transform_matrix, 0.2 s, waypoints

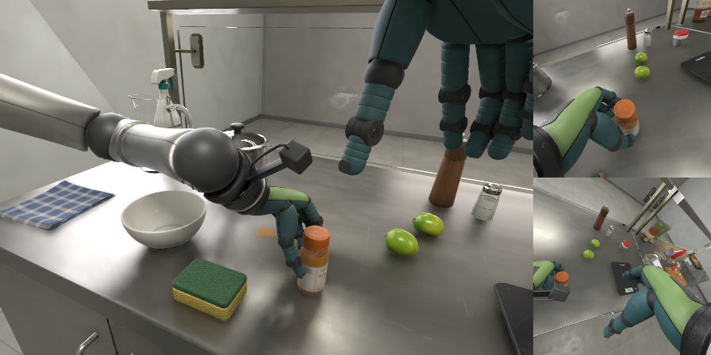R 611 -176 284, 0 0 -100, 99 13 0, 96, tips 15 -12 123, 21 106 124, 4 106 125, -13 107 122, -28 104 102. L 628 -21 60, 29 -32 -90, -76 -64 -2, 52, tips 14 -12 124, 21 -79 125, 4 -80 125, -12 -76 122, -28 -90 109. Camera 437 -326 348, 33 85 -42, 94 -35 3
right matrix: -0.126 0.992 0.000 0.611 0.992 0.126 0.000 -0.176 0.000 0.000 -1.000 0.284; gripper: 0.096; thumb: 0.015 -0.012 0.123; index: 0.021 0.106 0.124; middle: 0.004 0.106 0.125; ring: -0.013 0.107 0.122; little: -0.028 0.104 0.102
left matrix: 0.575 -0.764 0.292 0.628 -0.695 -0.644 -0.320 -0.021 0.432 -0.019 -0.901 0.060; gripper: 0.052; thumb: 0.014 -0.012 0.124; index: 0.021 -0.079 0.125; middle: 0.004 -0.080 0.125; ring: -0.012 -0.076 0.122; little: -0.028 -0.090 0.109

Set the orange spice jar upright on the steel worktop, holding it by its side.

left matrix: 0.576 -0.764 0.291 0.608 -0.695 -0.645 -0.319 0.003 0.431 -0.018 -0.902 0.068; gripper: 0.081; thumb: 0.014 0.004 0.124; index: 0.021 -0.095 0.125; middle: 0.004 -0.097 0.125; ring: -0.012 -0.094 0.122; little: -0.028 -0.102 0.103
